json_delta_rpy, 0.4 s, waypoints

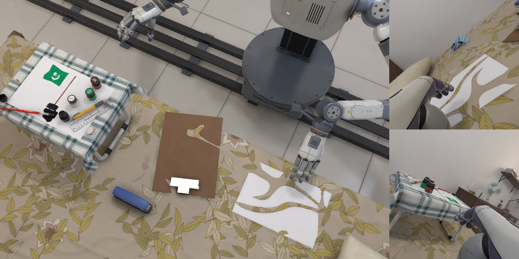R 471 -507 726, 56 -15 -81, 67 -49 56, 96, tips 15 -12 123, 21 106 124, 4 106 125, -13 107 122, -28 104 102. L 597 203 574, 34 1 -94, -94 -2 -34, 96, tips 15 12 123, 21 -106 124, 4 -106 125, -13 -107 122, -28 -104 102. Camera 1127 91 1876, -34 -20 -92, -46 89 -2

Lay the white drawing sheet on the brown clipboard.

{"right": {"position": {"x": 0.3, "y": 0.0, "z": -36.0}}, "left": {"position": {"x": 0.2, "y": -0.1, "z": -36.4}, "rotation": {"roll": 0.0, "pitch": -0.1, "yaw": 0.0}}}
